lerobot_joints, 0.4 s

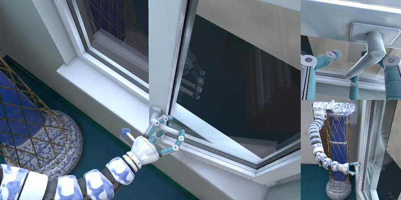R joints 5 27 -18 -4 98 -18 -95, 834 415 1329, 7 100 -6, 39 3 92, 50, tips 0 -31 146, 27 16 146, -26 26 147. Torso joints 876. Camera 965 176 2102, -29 31 -91, 73 69 0
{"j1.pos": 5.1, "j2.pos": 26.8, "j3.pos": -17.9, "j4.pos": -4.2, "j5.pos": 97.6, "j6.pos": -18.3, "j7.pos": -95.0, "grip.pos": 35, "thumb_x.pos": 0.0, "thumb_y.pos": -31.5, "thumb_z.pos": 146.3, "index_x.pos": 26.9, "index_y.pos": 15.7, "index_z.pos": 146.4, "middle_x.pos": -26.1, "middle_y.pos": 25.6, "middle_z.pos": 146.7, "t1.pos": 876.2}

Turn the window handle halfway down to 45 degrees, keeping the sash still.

{"j1.pos": -0.5, "j2.pos": 31.0, "j3.pos": -15.5, "j4.pos": -9.2, "j5.pos": 100.9, "j6.pos": -18.9, "j7.pos": -85.1, "grip.pos": 31, "thumb_x.pos": 0.0, "thumb_y.pos": -32.0, "thumb_z.pos": 146.2, "index_x.pos": 27.2, "index_y.pos": 15.9, "index_z.pos": 146.5, "middle_x.pos": -26.5, "middle_y.pos": 7.0, "middle_z.pos": 144.8, "t1.pos": 877.3}
